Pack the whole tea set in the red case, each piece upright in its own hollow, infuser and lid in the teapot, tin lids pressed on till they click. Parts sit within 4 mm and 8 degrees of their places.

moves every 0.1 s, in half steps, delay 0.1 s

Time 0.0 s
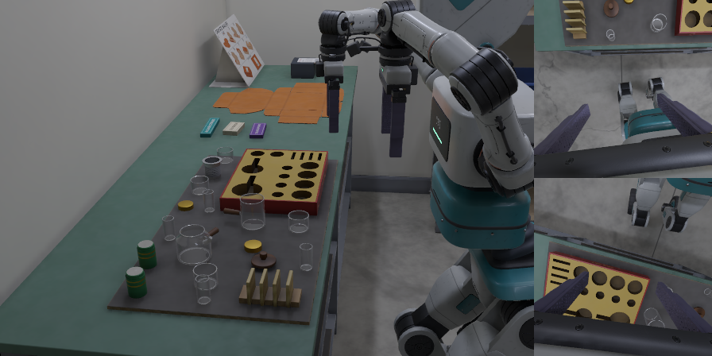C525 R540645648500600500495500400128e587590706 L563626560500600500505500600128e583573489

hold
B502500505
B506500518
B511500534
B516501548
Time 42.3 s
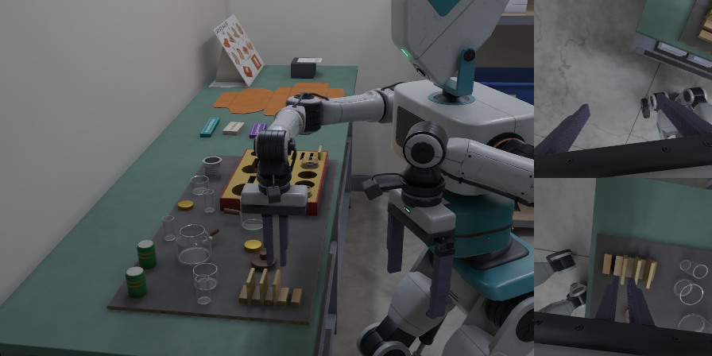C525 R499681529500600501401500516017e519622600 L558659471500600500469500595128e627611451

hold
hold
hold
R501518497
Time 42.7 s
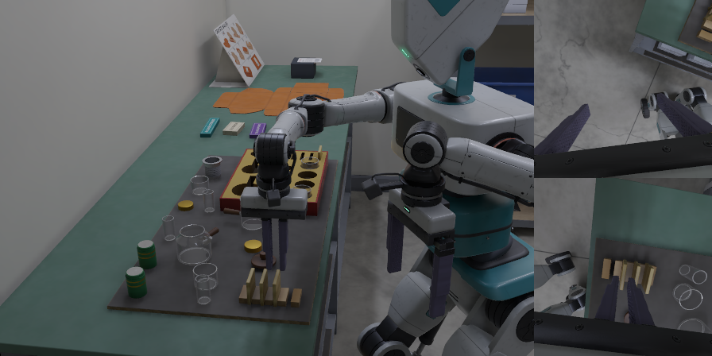C525 R499681528500600500401500516017e519622600 L558659471500600500469500595128e627611451

R500534496500498500500
R500540496
R499536498
R500528500
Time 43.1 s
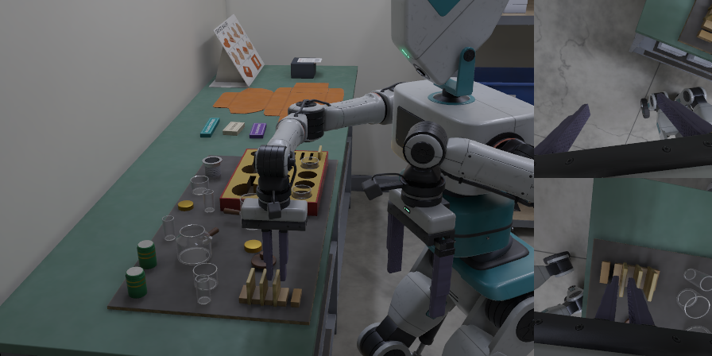C525 R499689528500600501401500515017e519626600 L558659471500600500469500595128e627611451

R500518500
R500510500
hold
hold
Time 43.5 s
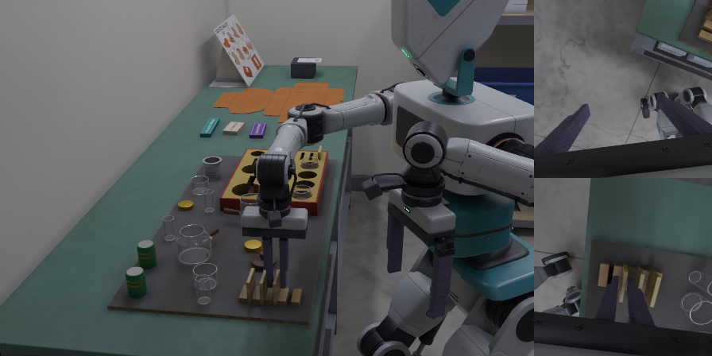C525 R499692528500600500401500515017e519628600 L558659471500600500469500595128e627611451

R500500500499498498490
hold
R500500500500500500500
hold
hold
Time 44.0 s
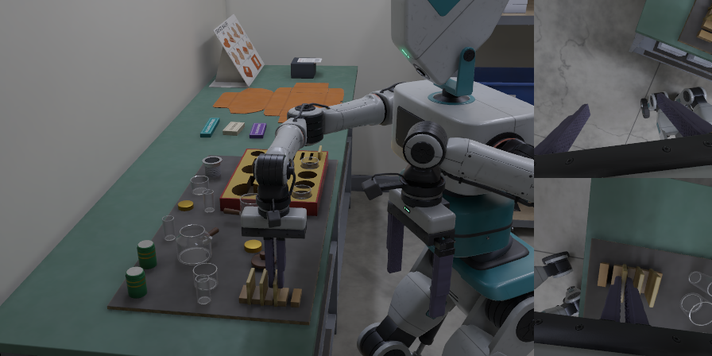C525 R499692528500600500401500515007e519628600 L558659471500600500469500595128e627611451

hold
R500474500500500500497
R501450502
R504448521
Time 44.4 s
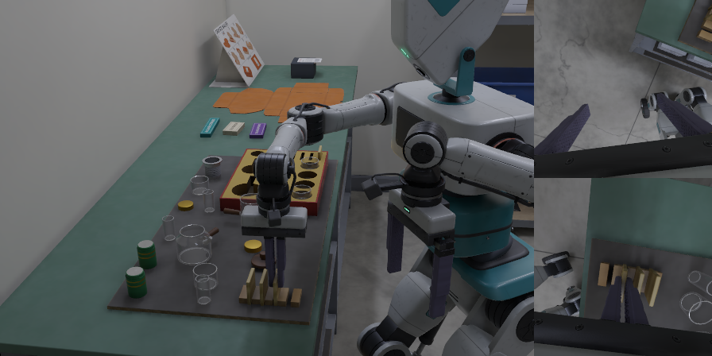C525 R499688528500600500401500515007e519625600 L558659471500600500469500595128e627611451

R506456543
R510466572
R515476595
R517482605
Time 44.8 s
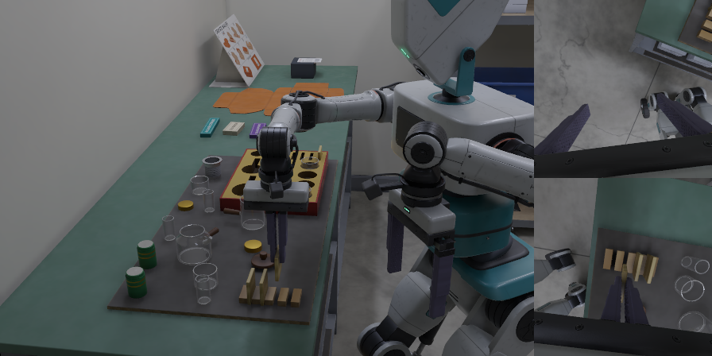C525 R502679543499600500401499515007e512621617 L558659471500600500469500595128e627612451

R519482604
R519484604
R517486605502502499500
R517486605
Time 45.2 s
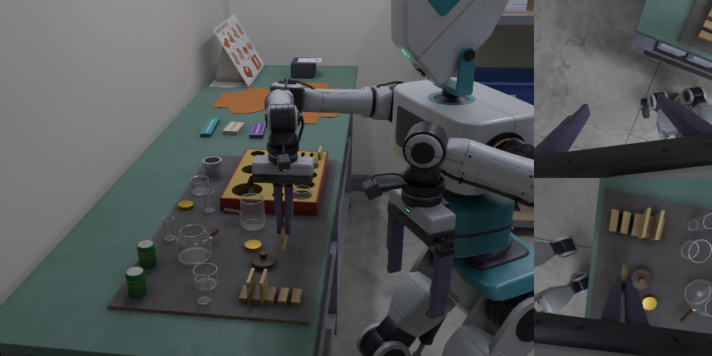C525 R506675566499600499401499515007e508621640 L558659471500600500469500595128e627612451

R518488607
R518488607
R517488605
R517488605
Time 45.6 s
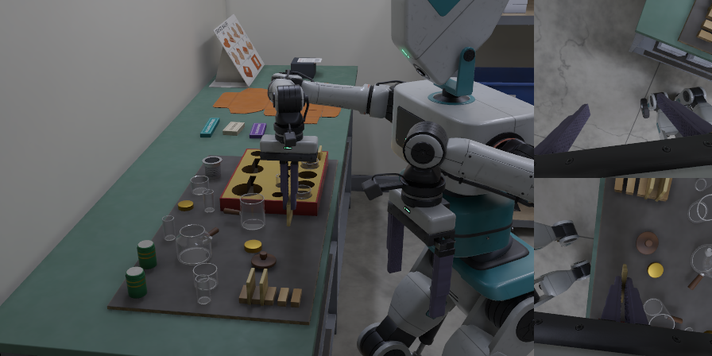C525 R510672589499600499401499516007e511622663 L558659471500600500469500595128e627612451

R517488605
R517490605
R517490605
R518494607
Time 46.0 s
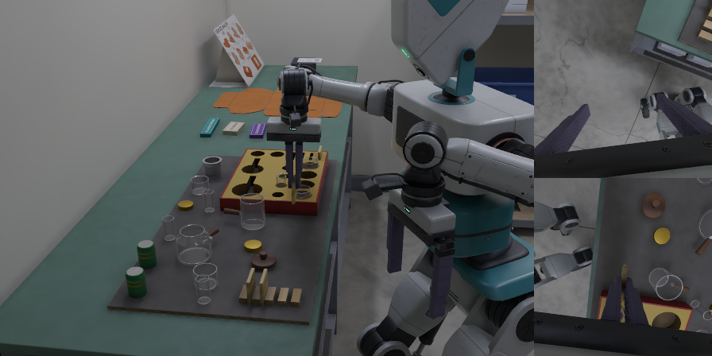C525 R513670610499600499401499516007e522623685 L558659471500600500469500595128e627612451

R518498607501502497500
R517500605
R517500605
R517500605
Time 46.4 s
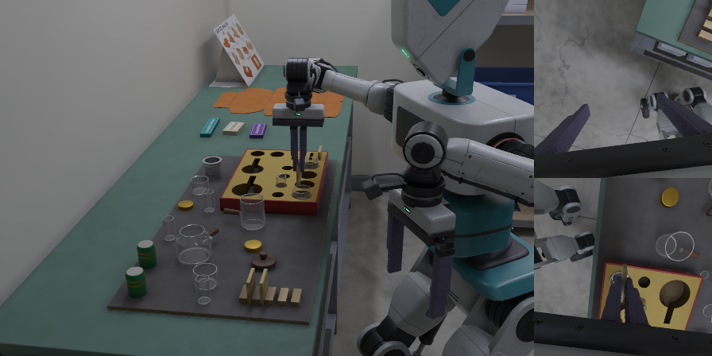C525 R517669634500600499401500516007e541626704 L558659471500600500469500595128e627612451

R518502607
R518504607
R517504605
R517502605e598512528
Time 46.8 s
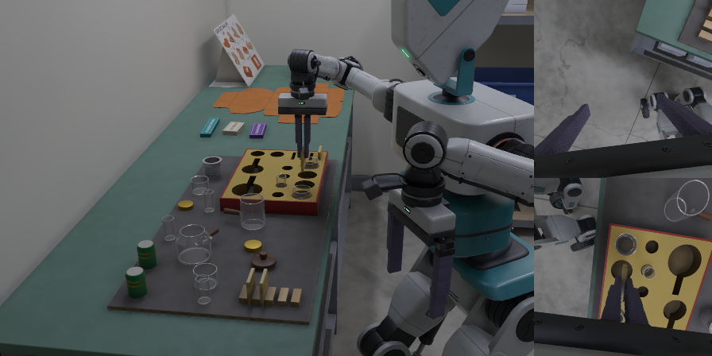C525 R522670660500600499401500516007e566628716 L558659471500600500469500595128e627612451

R517504605e596512517
R517506605e597496507
R519508604e597472500
R518510603503502501500e591458494
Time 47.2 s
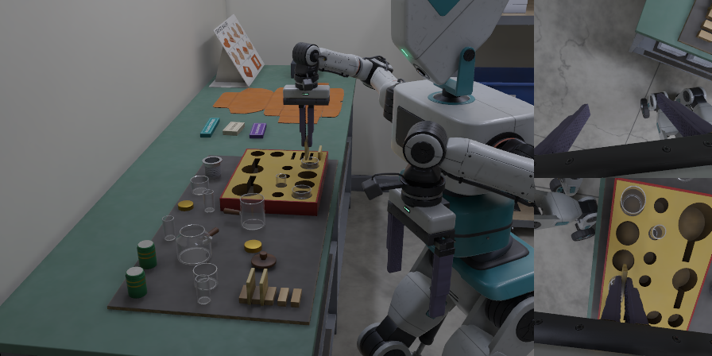C525 R525671681500600498401500516007e589627718 L558659471500600500469500595128e627611451

R515510599e580448487
R512518582e555456486
R509526558
R502526529
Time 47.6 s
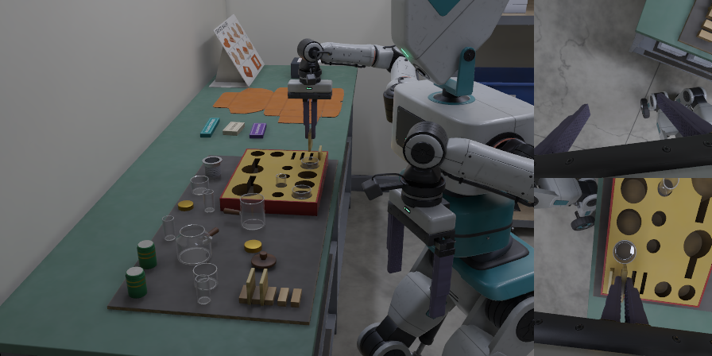C525 R529675702500600499402500517007e602619716 L558659471500600500469500595128e627611451

R500520507
R500514500
R500512500
R500510500
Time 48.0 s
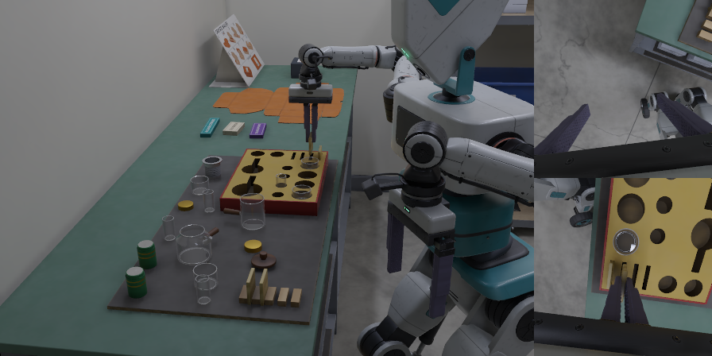C525 R529679703500600500402500517007e603619715 L558659471500600500469500595128e627611451

R502506499
hold
hold
hold
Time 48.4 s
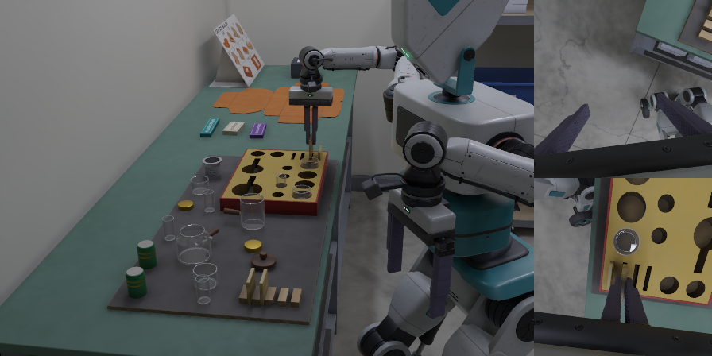C525 R529680703500600500402500517007e603619715 L558659471500600500469500595128e627611451

R498506501
R498512501
R500516500
R502520499
R500530500
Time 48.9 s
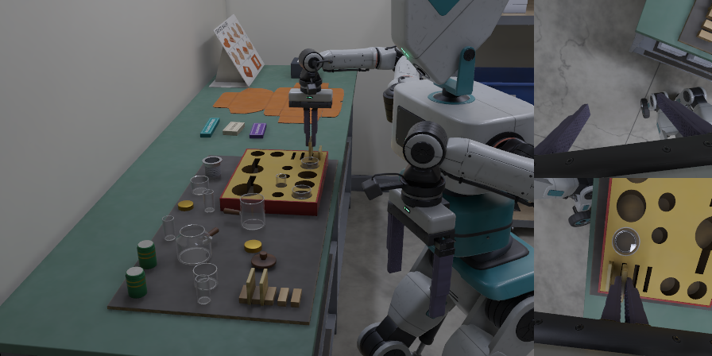C525 R529683703500600500402500517007e603619715 L558659471500600500469500595128e627611451

R500536500
R500530500
R500516500
R500506500
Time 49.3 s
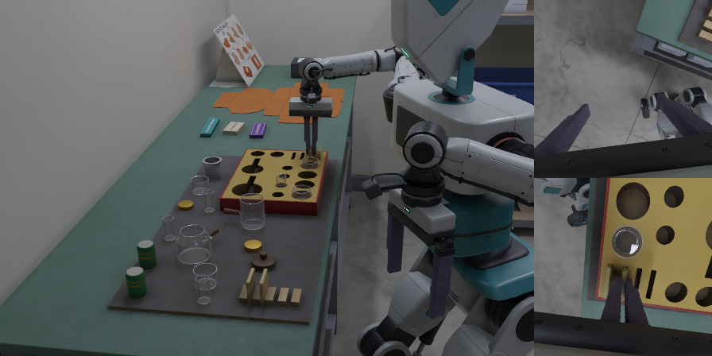C525 R529689703500600500402500517007e603619715 L558659471500600500469500595128e627611451

hold
hold
R500502500500500500507
hold
hold
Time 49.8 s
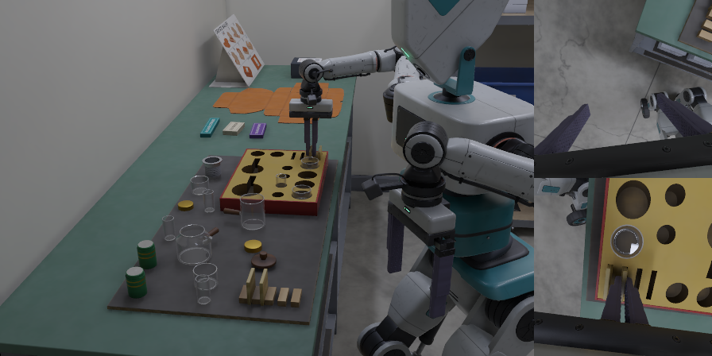C525 R529690703500600500402500517007e603619715 L558659471500600500469500595128e627611451

hold
hold
hold
R500486500
R500462500
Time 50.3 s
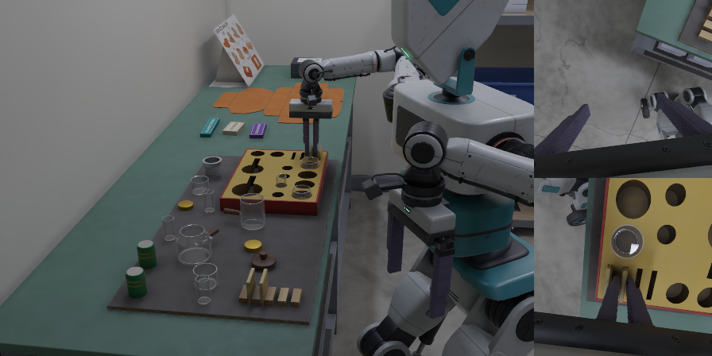C525 R529689703500600500402500517014e604619715 L558659471500600500469500595128e627611451

R498452489e494504502
R495456473
R488466448
R484478418499500498500
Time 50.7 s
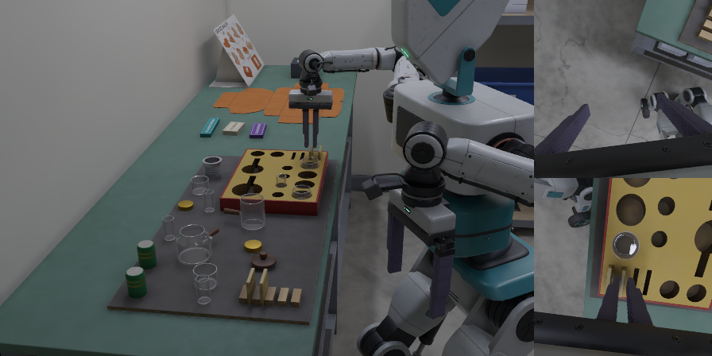C525 R528679697500600500402500517014e600619716 L558659471500600500469500595128e627611451

R479488400497500499500
R479494395
R479496395497500499503
R479496395
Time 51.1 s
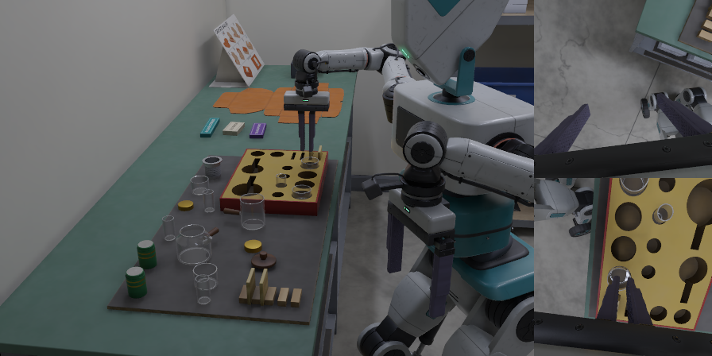C525 R524677677500600499402500517014e583621718 L558659471500600500469500595128e627611451

R479496395
R477496396497500502500
R477498396
R479498395
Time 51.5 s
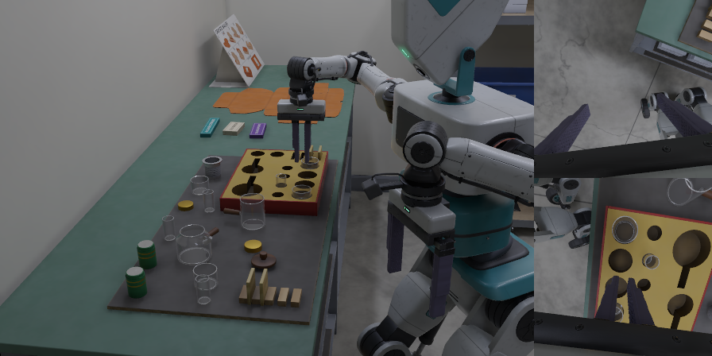C525 R518676650499600498402500517017e557628713 L558659471500600500469500595128e627611451

R479498395497500499500e384530441 Le500500500
R478498393
R479500395497500502500
R479502395496498500500e418512422
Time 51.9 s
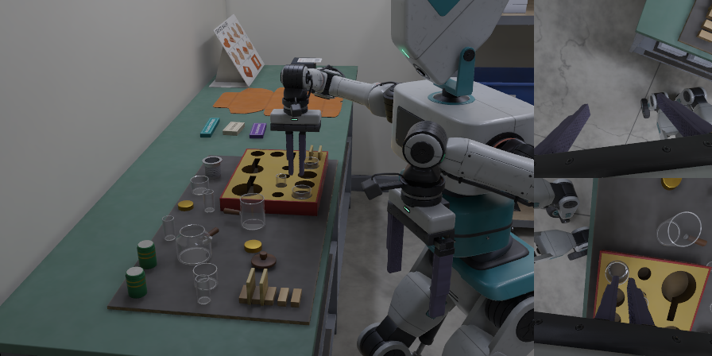C525 R513676630500600497402500517017e532634697 L558659471500600500469500595128e627611451

R479500395e428486420 Le503496501
R479500395e437474419
R479500395497500502500e446474418
R479502395e456476416
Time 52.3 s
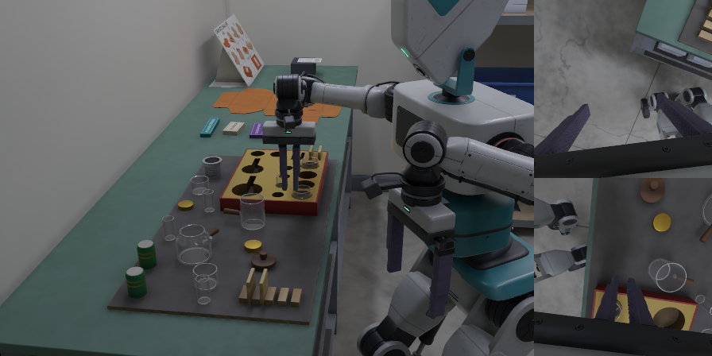C525 R508676603500600496401500517017e517630678 L558659471500600500469500595128e627611451

R478502393e460486411
R478502393496500500500e467494407
R479504395
R477502396497500502500
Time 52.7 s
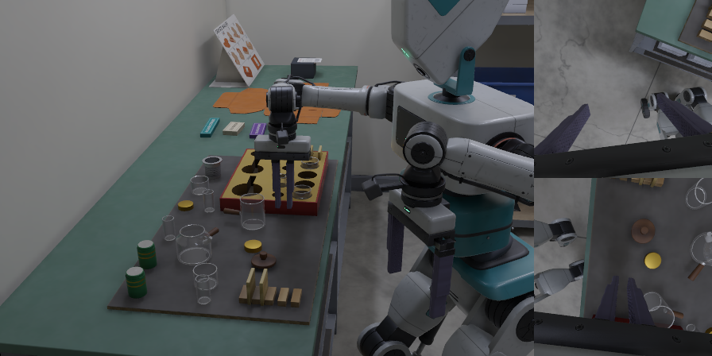C525 R503676580500600495401501517017e509627656 L558659471500600500469500595128e627611451

R477504396497500502500
R478504393
R476506395495500503500
R477508396
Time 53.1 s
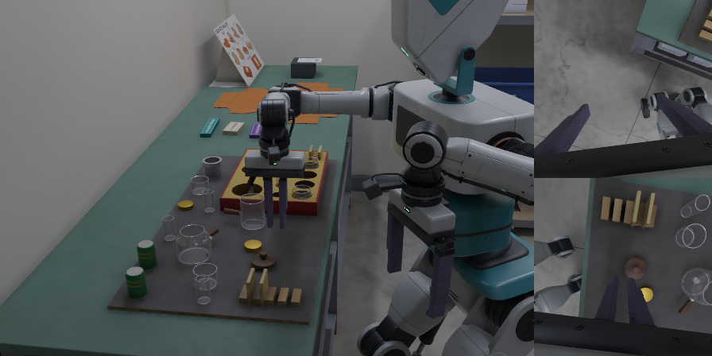C525 R498677556499600494401500517017e508626633 L558659471500600500469500595128e627611451

R477508396496498500500
R476510395496498500500
R479512407
R483516428497500502500
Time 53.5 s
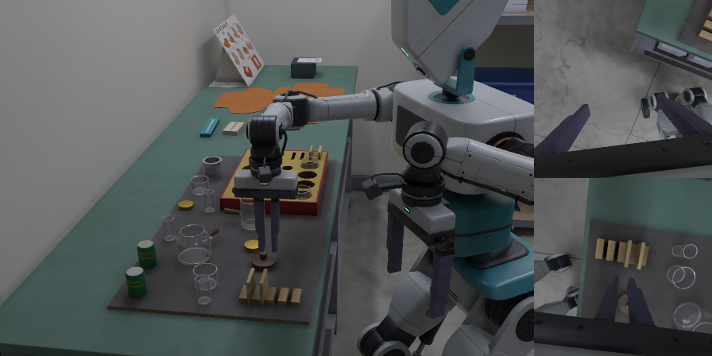C525 R494679534500600493401501517017e514625610 L558659471500600500469500595128e627611451

R487514454
R493506481
hold
hold
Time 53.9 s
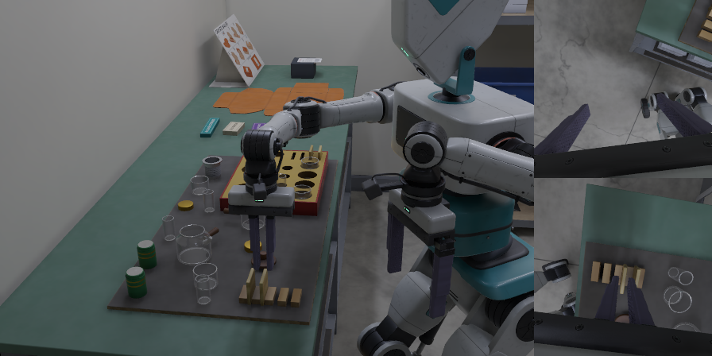C525 R492681528499600492401500517017e517625604 L558659471500600500469500595128e627611451

hold
R499518503
R499534503
R499540503
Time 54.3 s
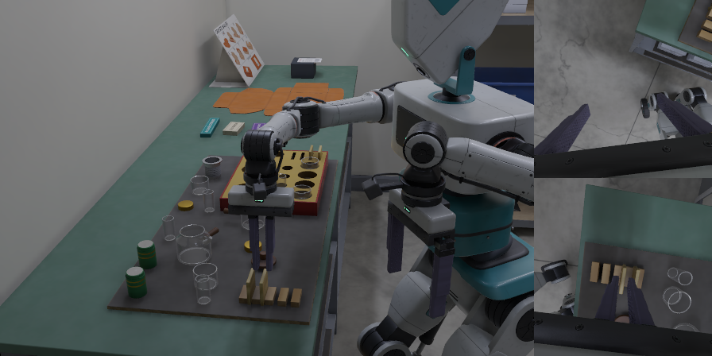C525 R492684528499600491401500517017e516627605 L558659471500600500469500595128e627611451

R500538500
R500530500
R500520500
hold
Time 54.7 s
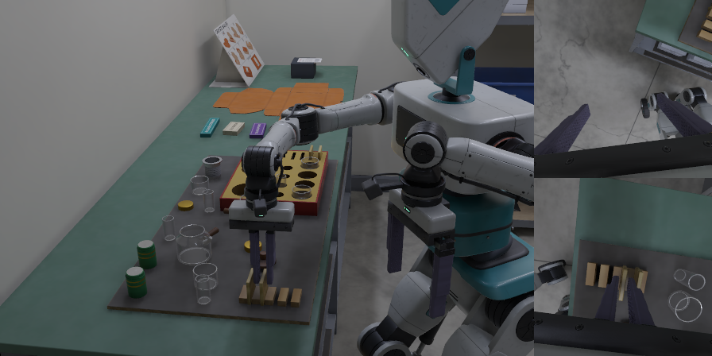C525 R492691529499600491401500516017e516630606 L558659471500600500469500595128e627611451

hold
R500500500500500500490
hold
hold
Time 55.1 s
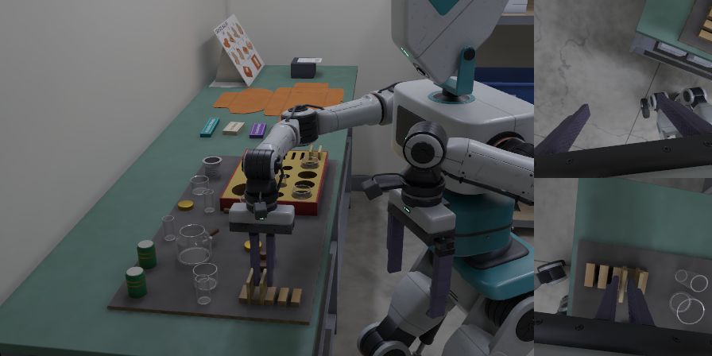C525 R492692529499600491401500516007e516630606 L558659471500600500469500595128e627611451

hold
hold
R500500500500500500497
hold
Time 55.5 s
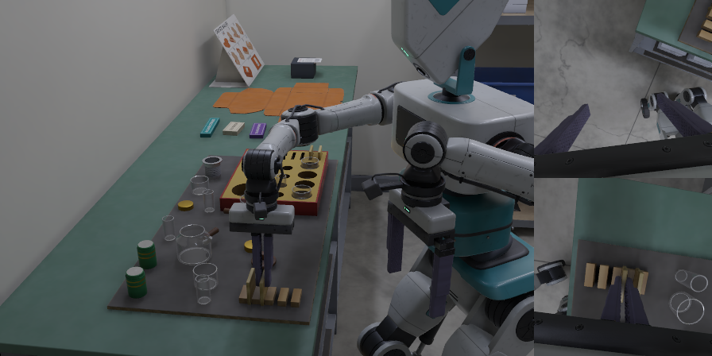C525 R492692529499600491401500516007e516630606 L558659471500600500469500595128e627611451

hold
R501476502
R500452504
R503446519
R508456542
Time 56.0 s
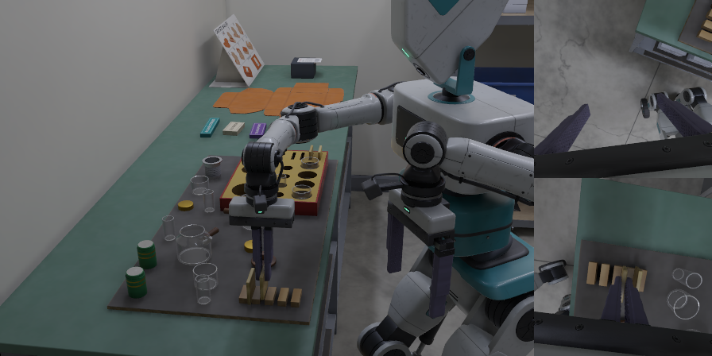C525 R492685529498600491401500516007e515627608 L558659471500600500469500595128e627611451

R512466571
R514476593
R516482604
R519484604
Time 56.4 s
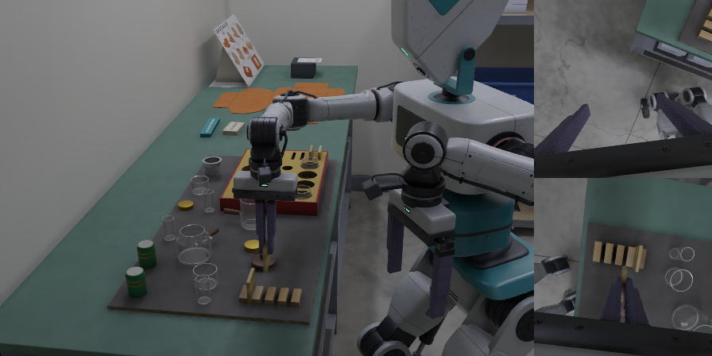C525 R495678546498600491401499517007e509625628 L558659471500600500469500595128e627611451

R519486604
R517486605
R517488605
R519488604
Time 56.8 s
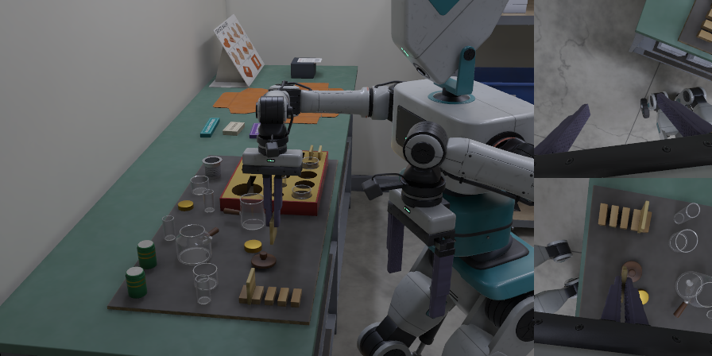C525 R499674570498600491401499517007e508626651 L558659471500600500469500595128e627611451

R519488604
R519488604
R517490605
R517490605
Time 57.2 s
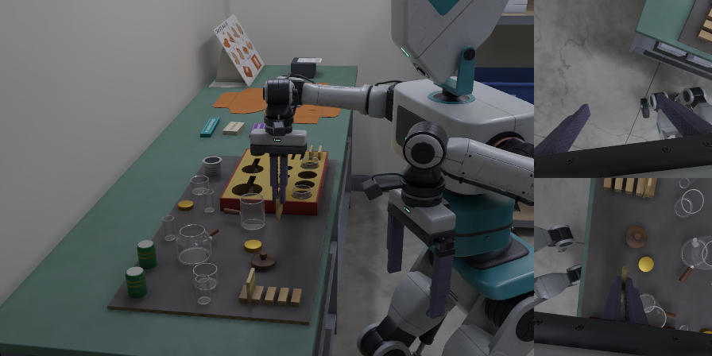C525 R503672593498600491401499517007e515627673 L558659471500600500469500595128e627611451

R517490605
R517490605
R518492607
R520496606
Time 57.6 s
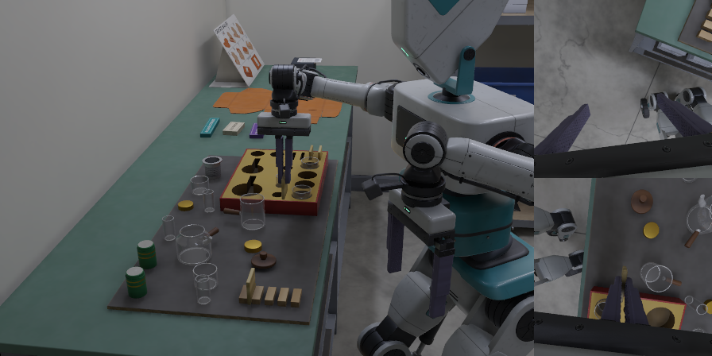C525 R508669619498600491401499517007e528627693 L558659471500600500469500595128e627611451

R519498604
R516500604
R517502605
R517502605
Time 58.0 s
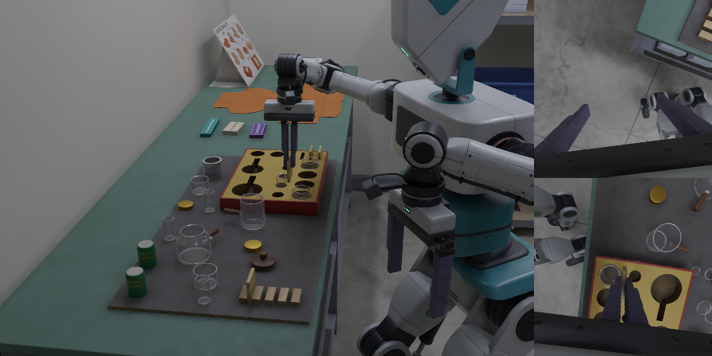C525 R511669640498600491401500516007e549628709 L558659471500600500469500595128e627611451

R517504605
R517504605e598500535
R516504604e590504523
R516504604e583504516
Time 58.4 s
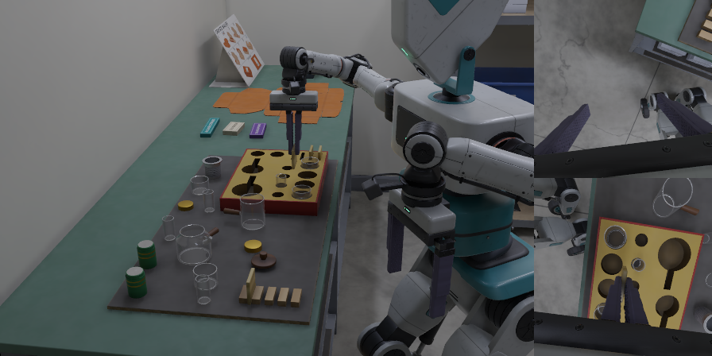C525 R516670666498600490401500516007e572627717 L558659471500600500469500595128e627611451

R519504604
R519506604
R518510603502502499500e573472499
R516512601e563464495
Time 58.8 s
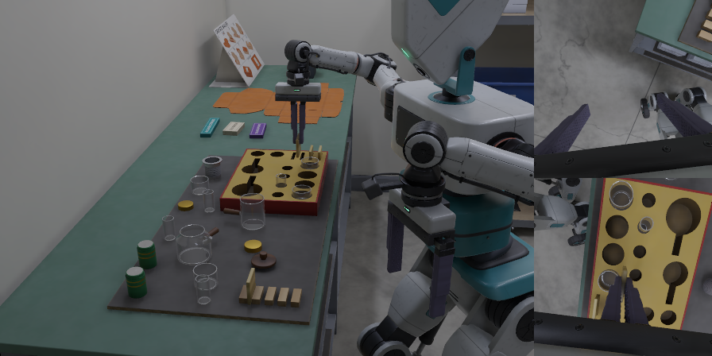C525 R519671687499600490401500517007e589625718 L558659471500600500469500595128e627611451

R514518586
R509526563
R504526533
R502520511
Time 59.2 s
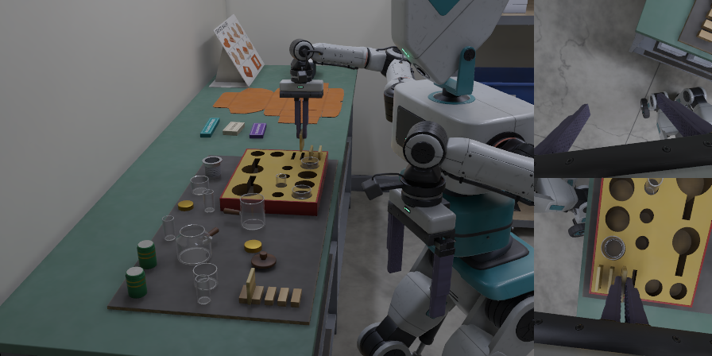C525 R522676704499600491402501517007e597623717 L558659471500600500469500595128e627611451

R500516500
R499512498
R500508500
R500506500
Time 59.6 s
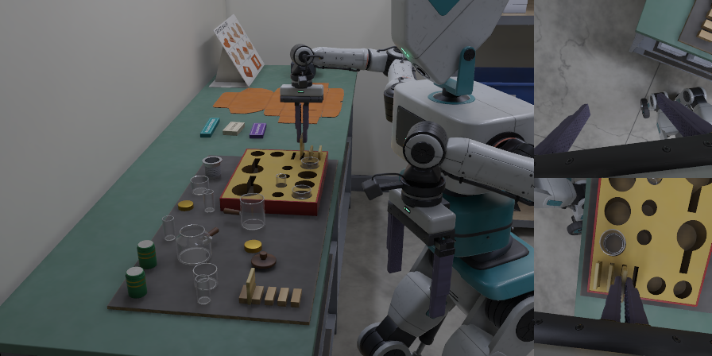C525 R522679704499600491402500517007e597622717 L558659471500600500469500595128e627611451

hold
hold
R500500500
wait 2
R500506500
